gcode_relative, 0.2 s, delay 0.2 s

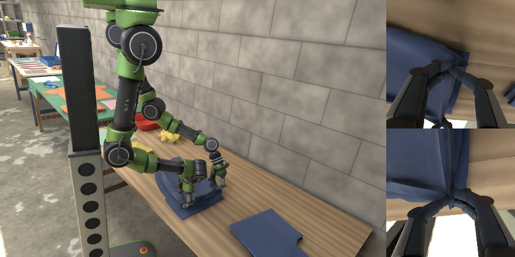R 294 -167 55, 0 0 -100, 29 -96 0, 0, tips 0 -6 141, 12 8 144, -12 9 144. L 493 -103 56, 0 0 -100, 36 -93 0, 0, tips 0 5 141, 12 -6 144, -12 -5 144. Base. Camera -70 -1042 850, 36 84 -39, 93 -37 7

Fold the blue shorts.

T1 G91 G1 X-2.0 Y7.4 Z11.3
T2 G91 G1 X-2.1 Y7.1 Z10.8
